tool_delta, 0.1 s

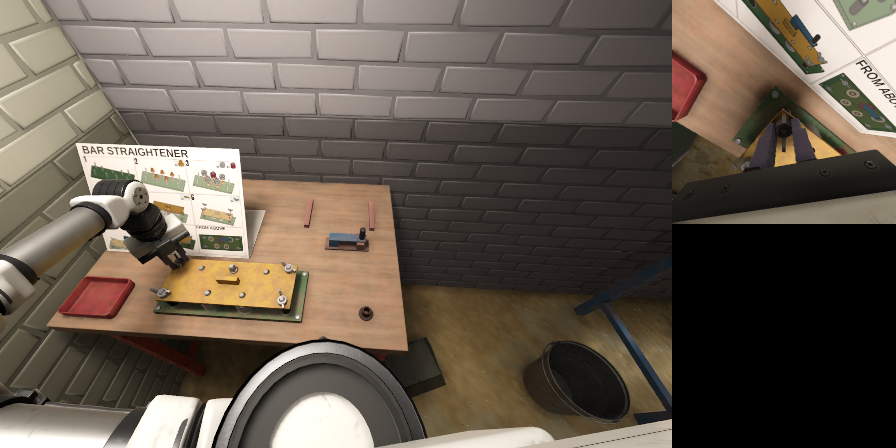R -404 551 348, -1 100 0, 66 0 76, 21. Base. Camera 629, 0 76 65, 100 0 0

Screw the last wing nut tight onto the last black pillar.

R499501500501499530480 B500500500
